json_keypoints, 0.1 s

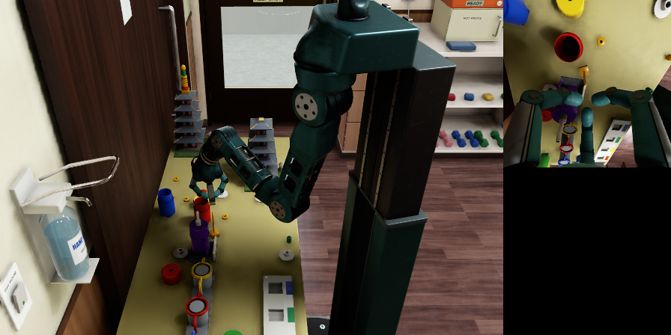R 302 -303 876, -6 4 -100, -84 54 7, 17, tips 0 -17 137, 14 8 136, -14 8 136. Base. Camera 431 860 1808, -18 -80 -57, -97 23 -1
{"arm": {"points": [309.1, -306.8, 996.1, 317.4, -312.4, 875.1, 286.7, -292.8, 877.6], "thumb": [0.0, -16.7, 136.7], "index": [14.1, 8.1, 136.3], "middle": [-14.5, 8.3, 136.2]}, "base": [0.0, 0.0, 0.000]}

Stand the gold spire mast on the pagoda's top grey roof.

{"arm": {"points": [308.0, -306.0, 986.5, 317.3, -311.4, 865.6, 286.5, -291.9, 867.8], "thumb": [0.0, -16.2, 136.0], "index": [14.0, 8.6, 136.0], "middle": [-14.6, 7.9, 135.9]}}
